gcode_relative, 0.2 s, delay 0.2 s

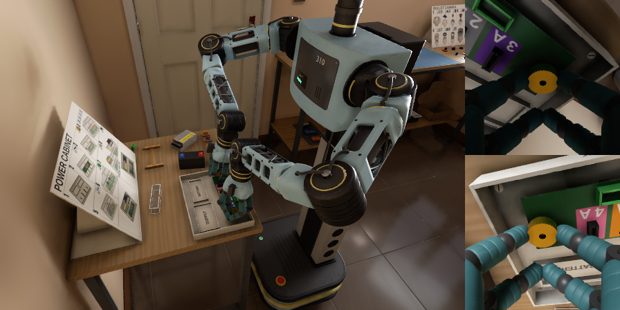R 398 -48 42, 23 -5 -97, 20 98 0, 19, tips 18 -17 131, 19 18 131, -19 6 127, -19 -6 127. L 395 139 42, 19 15 -97, -62 79 0, 19, tips 19 18 131, 19 -18 131, -19 -6 127, -19 7 127. Base. Camera 582 660 733, -25 -73 -64, -95 31 2

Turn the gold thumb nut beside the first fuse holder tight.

T1 G91 G1 X-6.2 Y-2.9 Z-0.4 A0.0 B0.0 C-25.3 S3.8
T1 M100 (thumb) -0.1 -1.0 0.5
T1 M100 (middle) 0.0 1.3 1.2
T1 M100 (ring) 0.0 -1.1 0.5
T2 G91 G1 X-1.4 Y-7.5 Z-0.1 A0.0 B0.0 C-25.1 S4.5
T2 M100 (thumb) 0.0 1.1 0.5
T2 M100 (index) 0.0 -0.9 1.0
T2 M100 (middle) 0.0 -1.0 0.5
T2 M100 (ring) 0.0 1.0 0.5
